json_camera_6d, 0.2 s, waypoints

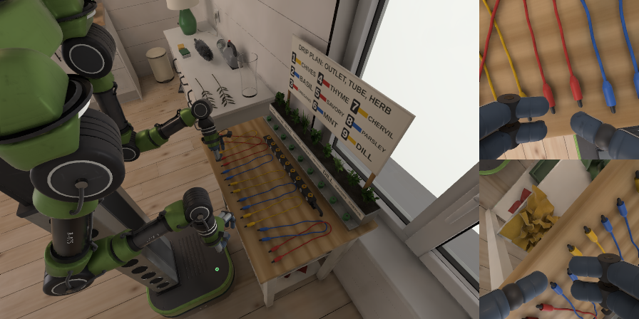R -33 247 796, 41 25 88, 17 -96 20, 18, tips 0 -18 129, 12 17 131, -12 17 131. L -83 -30 1041, 25 47 85, 8 86 -50, 18, tips 0 18 130, 12 -17 131, -12 -17 131. Base. Camera 1608, -9 -64 -77
{"right": {"position": [-0.033, 0.247, 0.796], "rotation": [-0.897, -0.068, 0.438, 0.171, -0.965, 0.200], "gripper": 0.018, "thumb": [0.000, -0.018, 0.129], "index": [0.012, 0.017, 0.131], "middle": [-0.012, 0.017, 0.131]}, "left": {"position": [-0.083, -0.030, 1.041], "rotation": [0.965, -0.192, -0.178, 0.078, 0.861, -0.503], "gripper": 0.018, "thumb": [0.000, 0.018, 0.130], "index": [0.012, -0.017, 0.131], "middle": [-0.012, -0.017, 0.131]}, "base": [0.000, 0.000, 0.000]}

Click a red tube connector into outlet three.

{"right": {"position": [-0.034, 0.247, 0.796], "rotation": [-0.897, -0.069, 0.437, 0.171, -0.965, 0.198], "gripper": 0.017, "thumb": [0.000, -0.018, 0.130], "index": [0.012, 0.017, 0.131], "middle": [-0.012, 0.017, 0.131]}, "left": {"position": [-0.072, -0.019, 1.038], "rotation": [0.958, -0.266, 0.103, 0.273, 0.748, -0.605], "gripper": 0.017, "thumb": [0.000, 0.018, 0.130], "index": [0.012, -0.017, 0.131], "middle": [-0.012, -0.017, 0.131]}, "base": [0.000, 0.001, -0.001]}
